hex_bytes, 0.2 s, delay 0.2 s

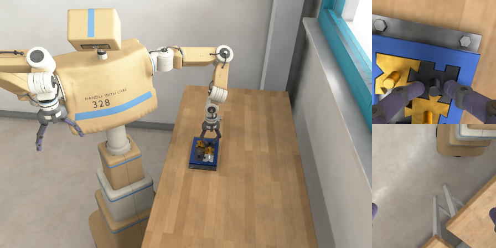R -451 749 869, 0 100 0, 87 0 50, 126, tips 0 -74 146, 0 74 147. L 116 1148 1305, 0 100 0, 100 0 8, 22, tips 0 20 146, 0 -19 146. Base. Camera 1186, -1 62 79, 100 1 0

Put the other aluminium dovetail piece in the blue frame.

80080080080080080000080080080080080080081080871F800800800CDC800800800800800800800800800
